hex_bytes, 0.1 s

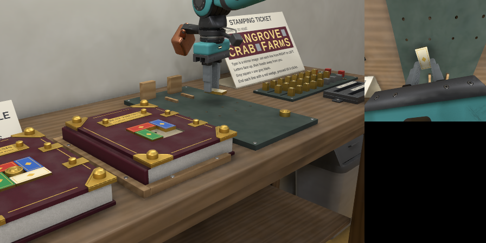R 77 270 1078, 0 100 0, -59 0 -81, 27. Base. Camera 315, 0 32 95, 100 1 0

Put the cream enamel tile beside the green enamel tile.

82A9617D38068006B8CD6800800800
